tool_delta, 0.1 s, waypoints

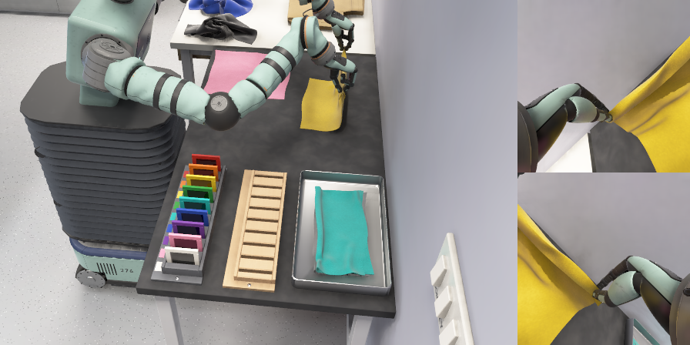R 222 842 1185, 8 100 0, 99 -8 -8, 0, tips 13 32 103, 14 43 104, 6 38 52. L 241 841 1393, 8 100 -1, -99 8 8, 0, tips 13 -40 105, 13 -52 105, 5 -39 53. Base. Camera 973, 0 70 72, 100 0 0

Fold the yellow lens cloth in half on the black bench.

R500526528497500501500t501507498i501494498m500500500 L500474528503500500501t501488496i501508498m500500499 B500501500
